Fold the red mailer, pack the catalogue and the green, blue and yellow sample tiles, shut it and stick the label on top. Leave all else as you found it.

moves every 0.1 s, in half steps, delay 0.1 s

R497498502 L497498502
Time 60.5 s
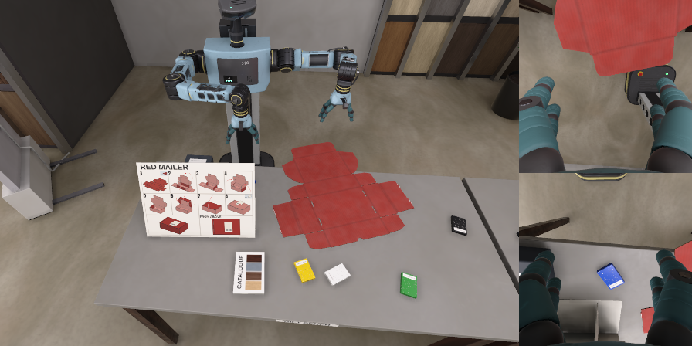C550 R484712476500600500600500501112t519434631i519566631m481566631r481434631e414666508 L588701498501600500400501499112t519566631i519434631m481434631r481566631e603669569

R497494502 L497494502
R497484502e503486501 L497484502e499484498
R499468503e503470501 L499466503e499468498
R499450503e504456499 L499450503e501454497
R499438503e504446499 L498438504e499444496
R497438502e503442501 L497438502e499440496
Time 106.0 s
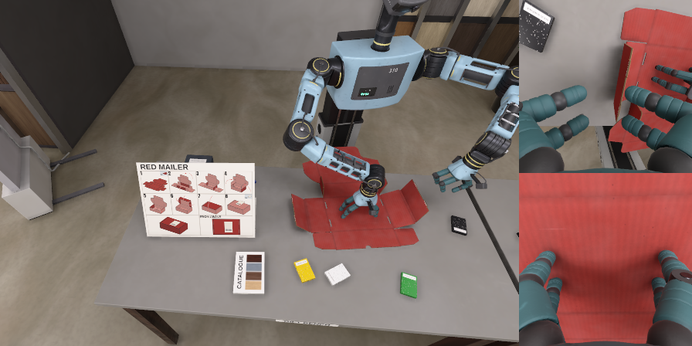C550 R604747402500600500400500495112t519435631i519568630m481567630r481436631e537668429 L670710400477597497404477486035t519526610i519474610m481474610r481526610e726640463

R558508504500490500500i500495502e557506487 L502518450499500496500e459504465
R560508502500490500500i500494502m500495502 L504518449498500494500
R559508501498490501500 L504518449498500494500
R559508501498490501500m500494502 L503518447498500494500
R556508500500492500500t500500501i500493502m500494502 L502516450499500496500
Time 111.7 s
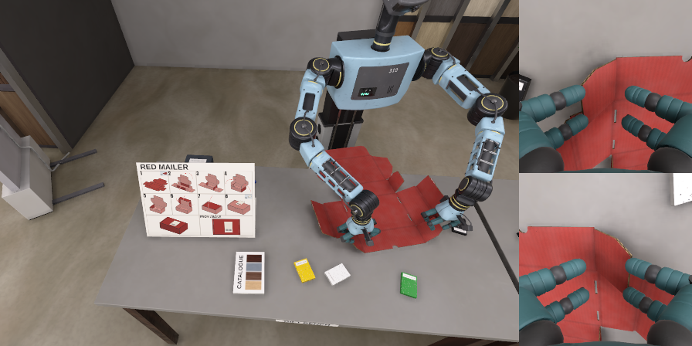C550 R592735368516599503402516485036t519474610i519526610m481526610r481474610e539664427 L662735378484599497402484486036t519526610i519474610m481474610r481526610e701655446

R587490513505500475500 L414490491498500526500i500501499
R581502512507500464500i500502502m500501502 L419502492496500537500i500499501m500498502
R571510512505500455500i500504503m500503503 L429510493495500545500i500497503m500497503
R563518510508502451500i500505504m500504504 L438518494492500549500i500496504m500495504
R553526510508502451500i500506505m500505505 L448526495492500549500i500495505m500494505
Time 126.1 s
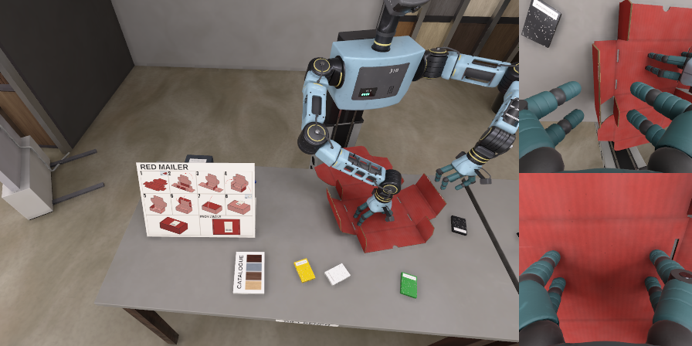C550 R614747395500600500401500485101t519440632i519558632m481559632r481440632e548669427 L672707401477597497404476485046t518531617i519469617m481469617r481531617e727637465

R495482503t500499500 L460494404499500488500t500493497i500512494m500512494r500488494
R501480504t500498499i500502499m500502499r500499499 L461502408499500488500t500498499i500503499m500503499r500497499
R503482505 L463516414499500491500t500491494i500512493m500512493r500488493
R512488504 L469548427498500494500t500501498i500496499m500496499r500504499
R521492505 L474580440i500495500m500495500r500505500
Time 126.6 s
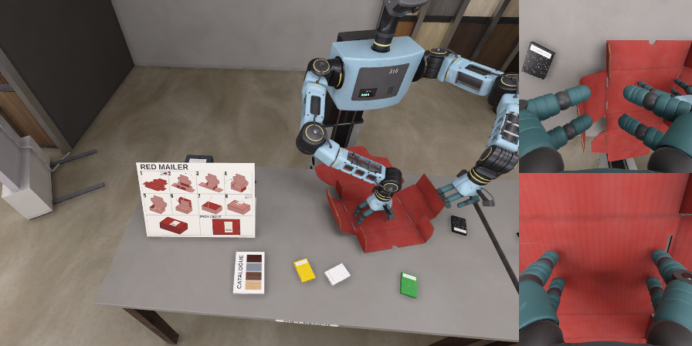C550 R614744395500600500401500485106t519438631i519561631m481561631r481439631e547668427 L664707381484599499402484485029t519524611i519479610m481479610r481521610e708638449

R529496507i500501500 L478610454t500504501
R532498507 L481622465
R526508506 L486612476
R519518506 L489592484496500498500
R511532505 L495564493
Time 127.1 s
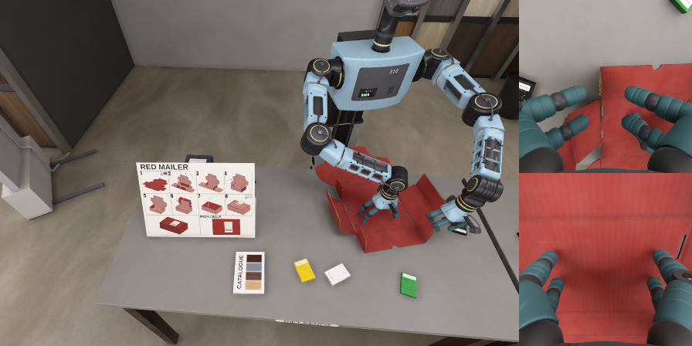C550 R619743396500600500401500485107t519438631i519562631m481561631r481439631e551668426 L659727370485599499402485485035t519526610i519474610m481474610r481526610e690653442

R505538504 L497544499
R499530503
L501510504
Ri500499500
Rt500501501r500500501
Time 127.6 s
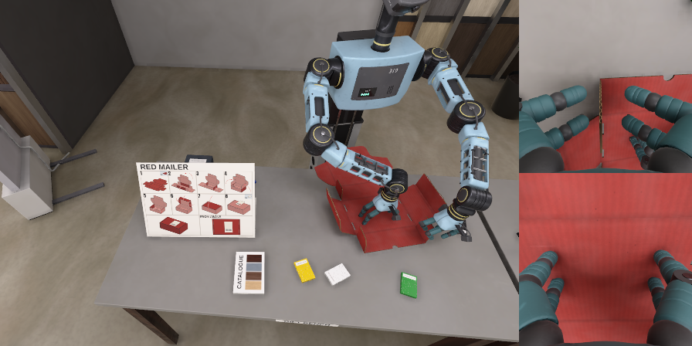C550 R620747396500600500401500485108t519438631i519563631m481562631r481438630e554671427 L659736369486599498402486485035t519526610i519474610m481474610r481526610e683659442

Rm500499501
Ri500498501
hold
Ri500498501
L504500502
Rt500501500i500497501m500498501
L504498502
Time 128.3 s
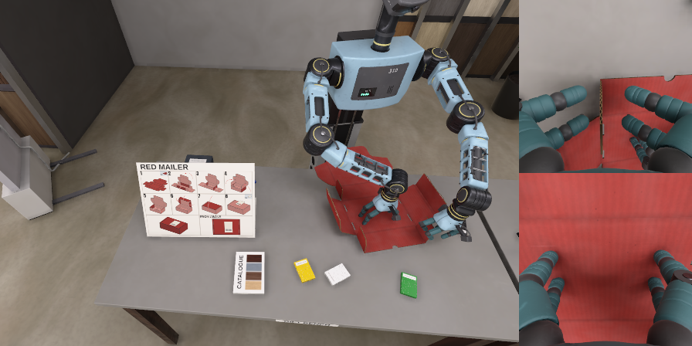C550 R620747396500600500401500485108t519438631i519563631m481562631r481439631e554671427 L659736369486599497402486485035t519526610i519474610m481474610r481526610e683660442

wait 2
Ri500497501
hold
Ri500496501 Lm500505504r500495504
Rm500497501
Lm500505504r500495504
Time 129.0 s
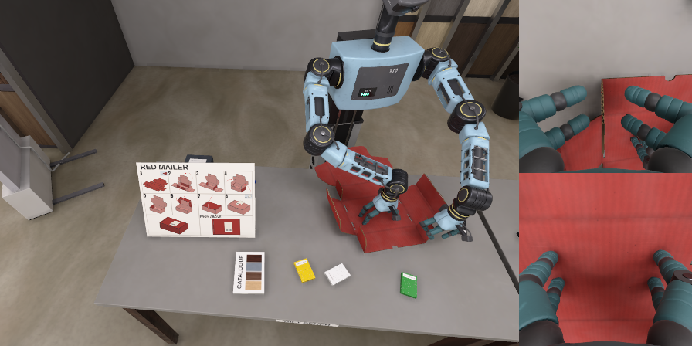C550 R620747396500600500401500485108t519438631i519562631m481562631r481439631e554671427 L659736369486599497402486485035t519526610i519474610m481476612r481524612e683659442

Lm500506503r500494503
Lm500506503r500494503
Lm500506503r500494503
Lm500506503r500494503
Lm500506502r500494502
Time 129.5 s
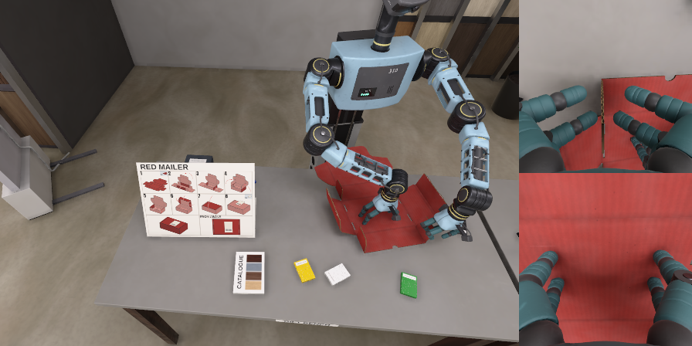C550 R620747396500600500401500485107t519438631i519562631m481562631r481438631e554671427 L659736369486599497402486485035t519526610i519474610m481484617r481516617e683659442

Lm500506502r500494502
Lm500507501r500493501
Ri500496502 Lm500508500r500492500
Rt500502501 Lm500509499r500491499
Rm500497501 Lm500509498r500491498
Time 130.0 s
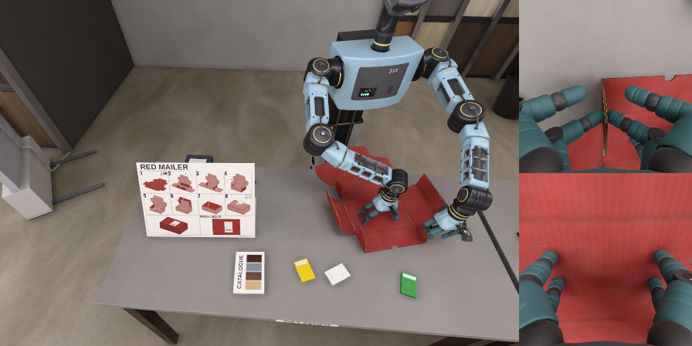C550 R620747396500600500401500485107t519438631i519562631m481562631r481438631e554671427 L659736369486599497402486485035t519526610i519474610m481492620r481508620e683659442

Lm500510497r500490497
Lr500490496
Ri500495501 L498498508m500510496
L496490519e535478498
L495484532
Rt500502500 L493480543
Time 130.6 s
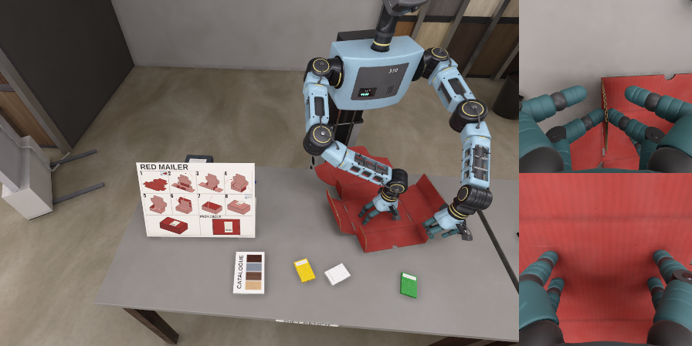C550 R620747396500600500401500485107t519438631i519562631m481562631r481438631e554671427 L659735370486599497402486485035t519526610i519474610m481493622r481507622e686658442

L491482554
L489486566
L488494574
L487504580e554476519
Rr500501500 L487518577e539482514
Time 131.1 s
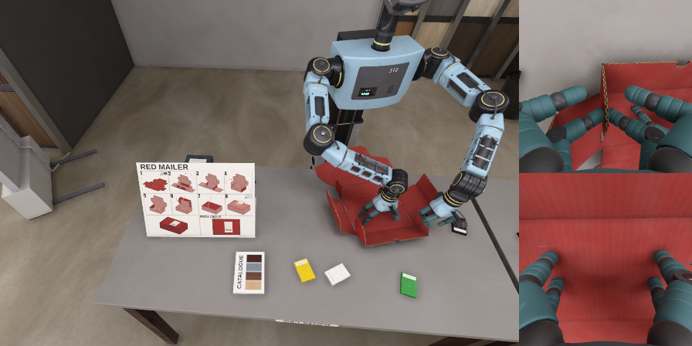C550 R620747396500600500401500485107t518438631i519562631m481562631r481438631e554670427 L657731380486599497402486485035t519526610i519474610m481493622r481507622e700650445

L488530574e531490513
L489542566e521506510
Rt500502501m500496501 L490550560
L494542541
Ri500495502m500496502 L497528524
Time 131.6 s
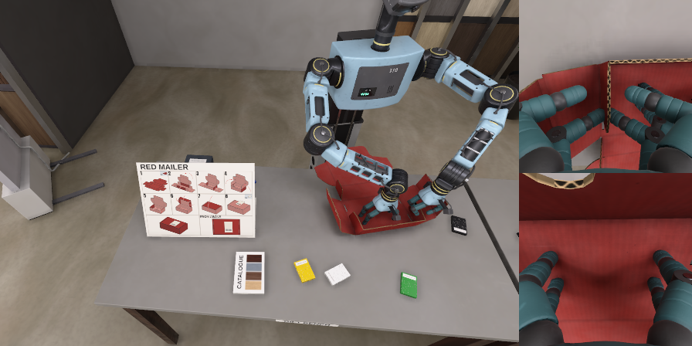C550 R620747396500600500401500485107t519438631i519562631m481562631r481438631e554671427 L655736395486599497402486485035t519526610i519474610m481494622r481508622e708648448

hold
Rr500501501
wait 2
Rm500496501 Lm500506498r500494497
Lm500501500r500499500
Rt501502501i500494501 Lt500501501i500499501m500498500r500502500
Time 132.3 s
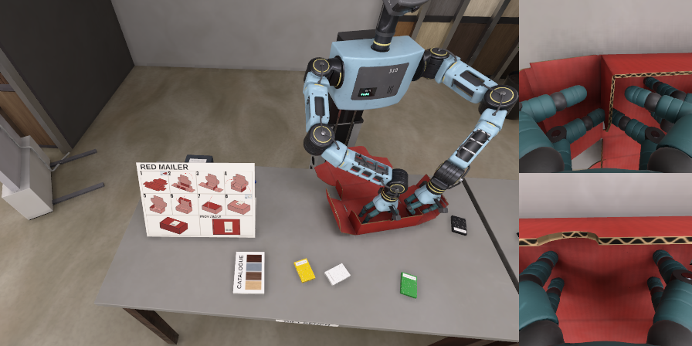C550 R620747396500600500401500485107t518438631i519562631m481562631r481438631e554671427 L654739398486599497402486485035t519526610i519474610m481493622r481508622e708649449

Lt500502502i500498502m500496499r500504499
Rm500496501 Lt500503503i500496504m500491497r500508497
Rr500502501 Lt500501500i500497503m500481491r500517491
Ri500495502 Lt500498498m500484491r500515490
Lt500496497i500501499m500490492r500509491
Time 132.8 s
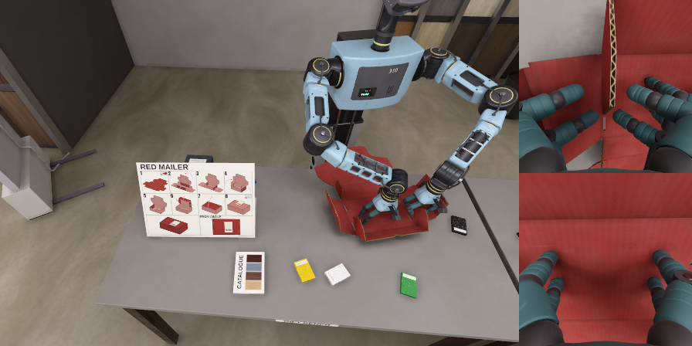C550 R620747396500600500401500485107t519438631i519561631m481562631r481438631e554671427 L654740398486599497402486485041t519528612i519471613m481481617r481520618e708649449

Rt500503501 Li500503497m500497494r500502494
Li500504496m500500496
Lm500501498r500499498
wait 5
L499502498i500501500
hold
Rr500502500
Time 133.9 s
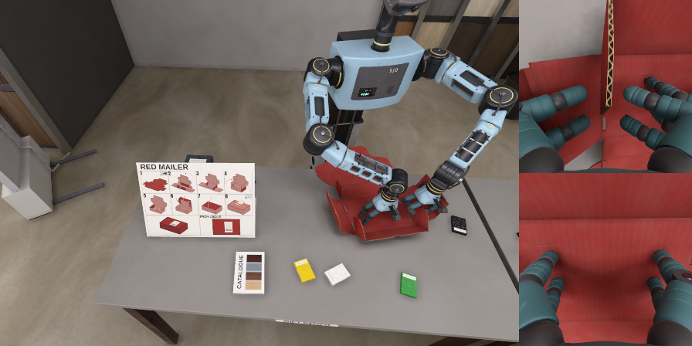C550 R620747396500600500401500485107t519438631i519562631m481562631r481438631e554671427 L654740398486599497402486485033t519524610i519475609m481476610r481524610e708650449

hold
hold
Rm500495502 L498474536503500486500
L496452571505500472500
L493442602505500465500
L492454612505500468500e494440499
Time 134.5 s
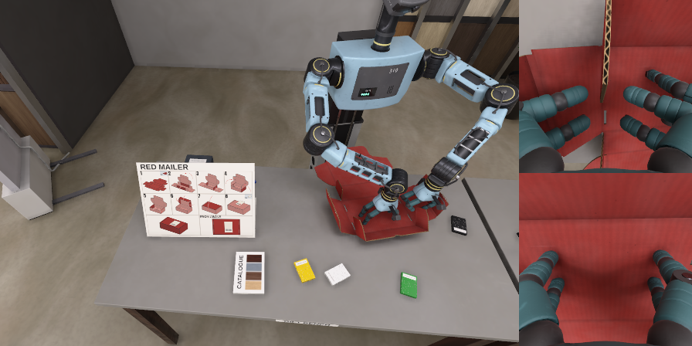C550 R620747396500600500401500485107t519439631i519562631m481562631r481439631e554671427 L654737402492600498401492485033t519524610i519476609m481476610r481524610e709646449

Rt500502500 L492474601505500479500
L491492586
Rr500501501 L488506574505502497500e529550514
L486510568e556640542
L494520565502500499500e556682561
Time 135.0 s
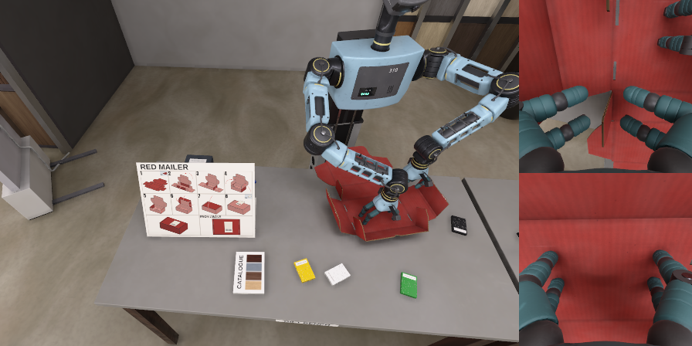C550 R620747396500600500401500485107t519438631i519562631m481562631r481439631e554671427 L652731423506600500401506486033t519524610i519476609m481476610r481524610e710639450

Ri500495501 L500528560e539676570
L504542548e516628559
Rt500502501 L500548532499498498500e503584539
L499538516
Rr500502501
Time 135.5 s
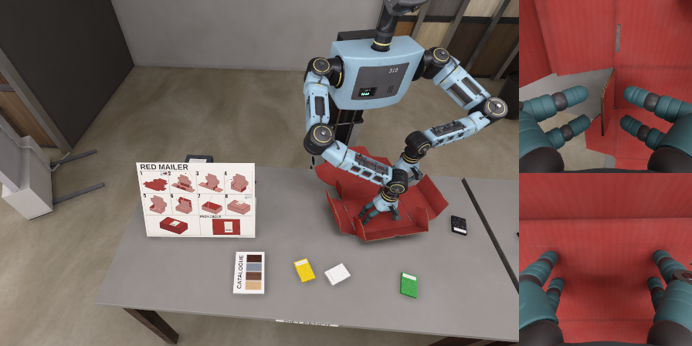C550 R620747396500600500401500485106t519439631i519561631m481562631r481438631e554671427 L651737434506600501401506486033t519524610i519476609m481476610r481524609e717670461

hold
Rm500495501
L500500500
hold
Lt500496500i500505500m500504500r500495500
Rt500502501
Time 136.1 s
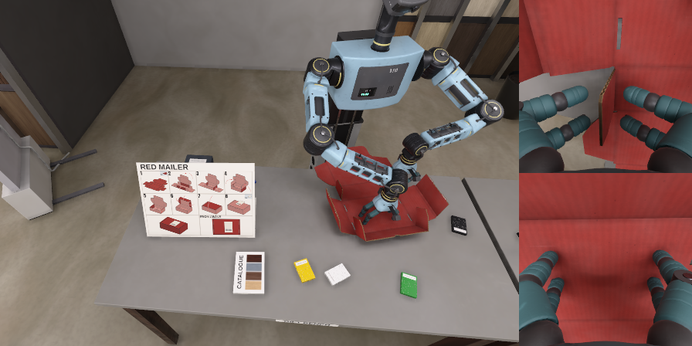C550 R620747396500600500401500485107t519438631i519561631m481561631r481438631e554671427 L651740435507600501401507485032t519524610i519476609m481476610r481524609e717672462

Lt500495500i500505500m500505500r500495500
Lt500495500i500505500m500505500r500495500
Lt500495500i500505500m500505500r500495500
Lt500495500i500505500m500505500r500495500
Rm500495502 Lt500495500i500505500m500505500r500495500
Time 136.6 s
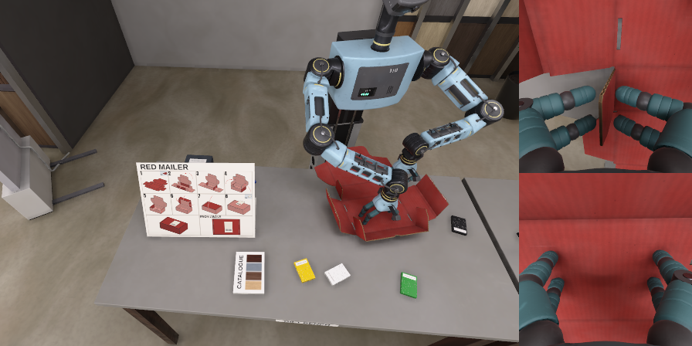C550 R620747396500600500401500485107t519438631i519561631m481561631r481438631e554671427 L651740435507600501401507485017t519516609i519484609m481483609r481516609e717672462

Rt500503501 Lt500495500i500505500m500505500r500495500
Lt500495500i500505500m500505500r500495500
Lt500495500i500505500m500505500r500495500
Ri500496502 Lt500495500i500505500m500505500r500495500
Rr500502501 Lt500495500i500505500m500505500r500495500
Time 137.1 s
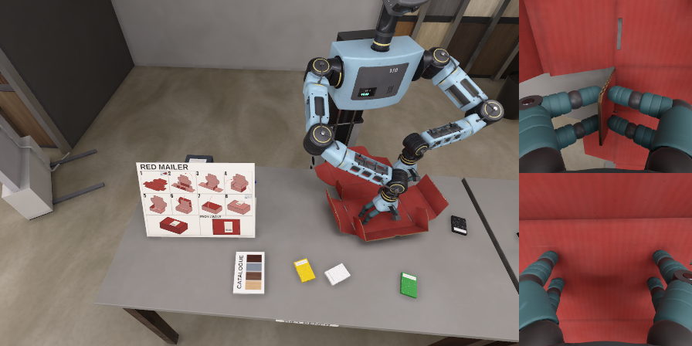C550 R620747396500600500401500485107t519438631i519561631m481562631r481438631e554671427 L651740435507600501401507485002t519509610i519491609m481490609r481509609e717672462

Lt500499499i500501499m500501499r500499499
Lt500495495i500508493m500508493r500492493
Lt500490490i500515485m500515486r500485486
Lt500487487i500520479m500519480r500481480
Lt500488489i500519481m500518482r500482482
Li500518482
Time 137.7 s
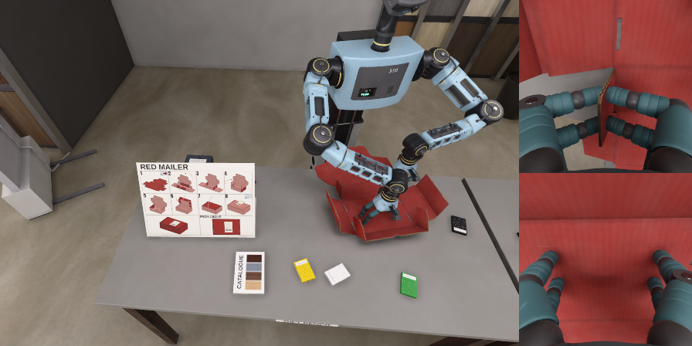C550 R620747396500600500401500485107t519439631i519562631m481562631r481439631e554671427 L650740435507600501401507485000t519506608i519493608m481493608r481506608e717672462

Ri500495501
Lt500495501i500508496
Lt500504510i500489506
Lt500503509i500487507
Lt500504509i500487506
